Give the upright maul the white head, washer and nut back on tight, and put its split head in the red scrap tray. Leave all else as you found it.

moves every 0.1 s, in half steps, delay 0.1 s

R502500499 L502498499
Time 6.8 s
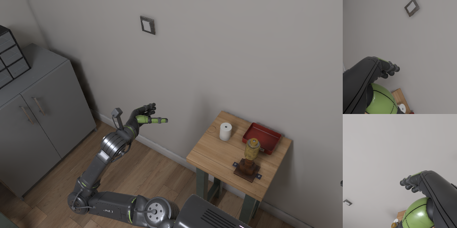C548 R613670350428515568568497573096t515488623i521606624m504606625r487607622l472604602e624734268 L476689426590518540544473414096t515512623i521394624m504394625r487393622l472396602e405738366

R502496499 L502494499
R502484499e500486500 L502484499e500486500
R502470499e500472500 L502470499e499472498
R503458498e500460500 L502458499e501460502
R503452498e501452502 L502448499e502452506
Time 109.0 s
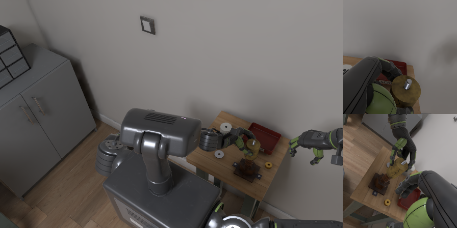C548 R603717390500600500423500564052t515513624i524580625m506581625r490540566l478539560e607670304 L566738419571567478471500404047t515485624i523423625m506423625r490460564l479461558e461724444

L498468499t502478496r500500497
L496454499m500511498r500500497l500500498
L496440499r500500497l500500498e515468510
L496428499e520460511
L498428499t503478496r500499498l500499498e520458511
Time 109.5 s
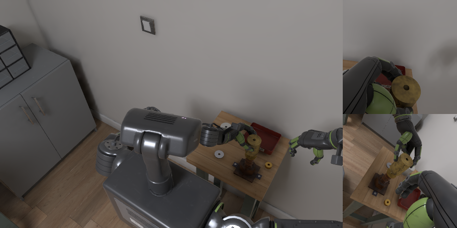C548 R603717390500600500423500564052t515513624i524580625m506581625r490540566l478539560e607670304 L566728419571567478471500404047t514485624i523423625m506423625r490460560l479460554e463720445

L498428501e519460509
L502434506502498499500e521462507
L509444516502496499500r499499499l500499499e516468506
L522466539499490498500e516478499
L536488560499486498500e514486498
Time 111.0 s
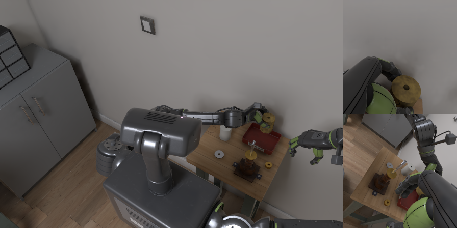C548 R603717390500600501423500564052t515513624i524580625m506581625r490540566l478539560e607670304 L589740453574566491488500401047t515485624i523423625m506423625r490458556l478458551e474719441

L513564523e515520481
L506540515
L502518506
hold
hold
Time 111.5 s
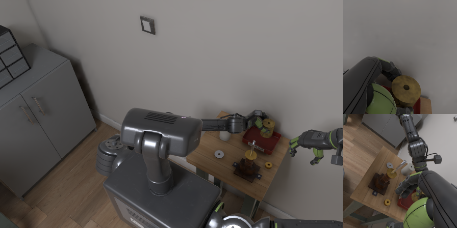C548 R603717390500600500423500564052t515513624i524580625m506581625r490540566l478539560e607670304 L593756459574566491488500401047t515485624i523423625m506423625r490458556l478458551e477723437

L496510499
L496524499
L498538499
L498544499
L497536497
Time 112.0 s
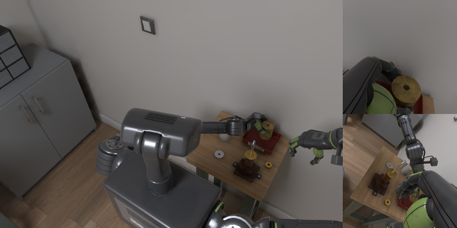C548 R603717390500600501423500564052t515513624i524580625m506581625r490540566l478539560e607670304 L593761459574566492488500401047t515485624i523423625m506423625r490458556l478458551e477726436

L496524499
L496514501500498500500
L496510499t501483498i500509499m499508498r500499500
Lt500494500i500503500m500503500e504496501
L498498499t500501500i500499500m500499500r500501500
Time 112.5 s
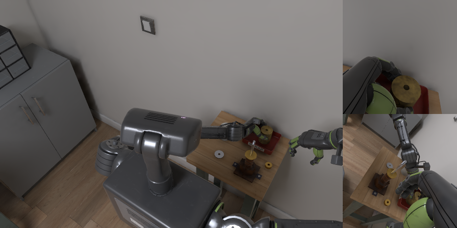C548 R603717390500600500423500564052t515513624i524580625m506581625r490540566l478539560e607670304 L593769459574566492489500401047t515485624i523423625m506423625r490458556l478458551e478729433

Lt500502500i500497500m500497500r500501500
hold
Lm500499500
hold
hold
Lt500510500i500489500m500488500r500500503l501502502
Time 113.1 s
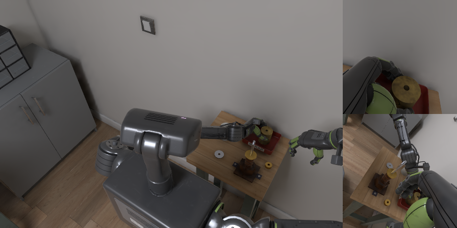C548 R603717390500600501423500564052t515513624i524580625m506581625r490540566l478539560e607670304 L593769459574566492489500401052t515488624i524421625m506420625r490458556l478458551e478729433

Lr500501504l501503504
Li500491500r500501508l500502504
L496496499r500501506
Ll500500502
Li500499500r500500502
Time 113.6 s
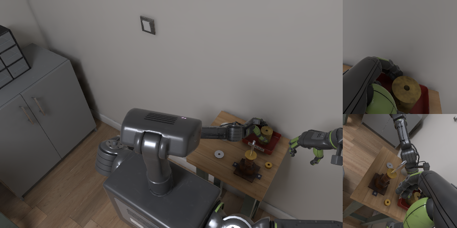C548 R603717390500600500423500564052t515513624i524580625m506581625r490540566l478539560e607670304 L592769459574566492489500401074t515498624i524410625m506409625r490460564l478460555e478729433

L496494499t500502500i500497500m500498500r500500502l500500502
L494490500
L490480501l500500502
L484466501
L476454503
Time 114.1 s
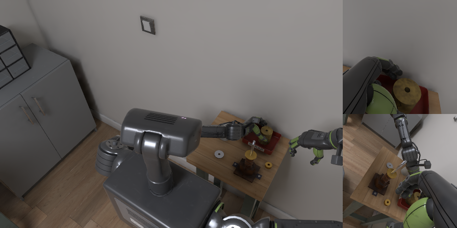C548 R603717390500600500423500564052t515513624i524580625m506581625r490540566l478539560e607670304 L591766459574566492489500401078t515500624i524407625m506407625r490460566l478460558e477728434

L468448503l501500501
L454454505500498500500e460486528
L434468509500492500500e446492528
L416480512499490498500
L406492515499488498500
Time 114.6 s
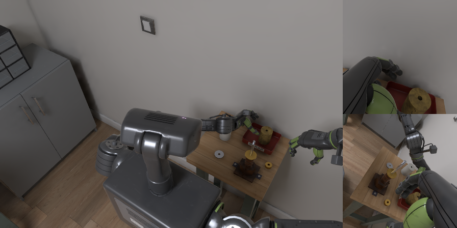C548 R603717390500600501423500564052t515513624i524580625m506581625r490540566l478539560e607670304 L579755461575566495493501400078t515500624i524407625m506407625r490460566l479460559e466726442

L404502515498488501500
L408510514499488498500e426508509
L416516512499488498500
L422518512500490500500
L438512510500492500500
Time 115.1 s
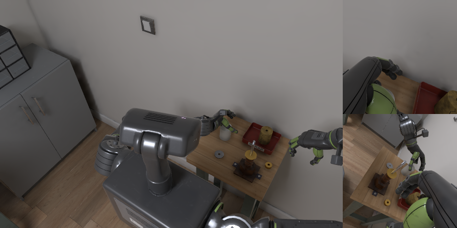C548 R603717390500600501423500564052t515513624i524580625m506581625r490540566l478539560e607670304 L554757465576565504505500400078t515500624i524407625m506407625r490460566l479460559e445729445

L456510506500494500500
L476506503
L490500501
hold
hold
L496510501t500495500i500505500m500505500
